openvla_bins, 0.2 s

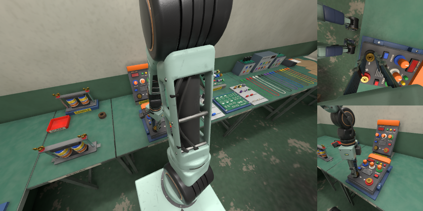R -18 136 685, -1 70 72, -75 -48 46, 30. Base. Camera 680, 0 -69 -72

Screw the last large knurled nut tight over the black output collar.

128 128 128 129 188 189 37 128 128 128
